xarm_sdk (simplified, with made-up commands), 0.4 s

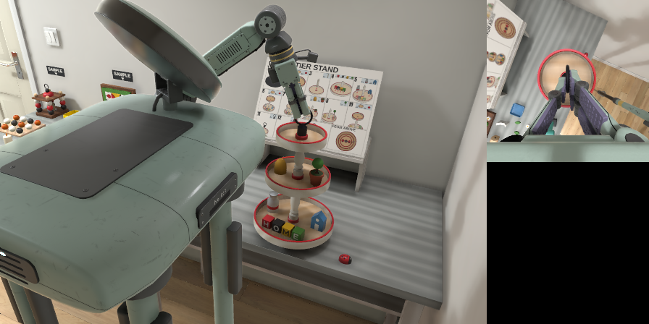R 544 -148 422, 13 -35 -93, -92 -39 2, 5. Base. Camera -427 -422 816, 79 36 -49, 42 -91 1
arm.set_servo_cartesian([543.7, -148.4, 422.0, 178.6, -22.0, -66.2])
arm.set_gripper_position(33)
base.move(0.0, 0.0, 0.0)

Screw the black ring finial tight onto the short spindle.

arm.set_servo_cartesian([544.8, -149.4, 415.0, 179.1, -21.8, -70.1])
arm.set_gripper_position(3)
